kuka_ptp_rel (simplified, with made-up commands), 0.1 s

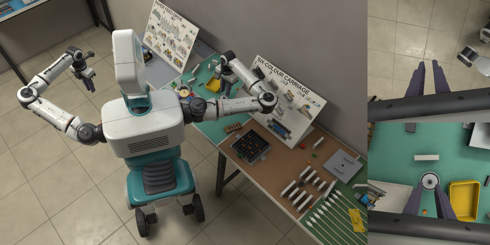R joints 99 101 -92 121 -88 96 -96, 300 -464 866, 1 0 -100, 89 45 0, 29. L joints 117 49 -108 98 107 -90 2, 470 260 937, 0 0 -100, -69 -72 0, 19. Torso joints 273. Base. Camera -719 -53 2150, 56 -9 -82, -23 -97 -6

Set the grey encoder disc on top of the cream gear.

R: PTP_REL {A1 -0.70, A2 0.02, A3 -0.62, A4 0.12, A5 -0.55, A6 -1.19, A7 0.07}
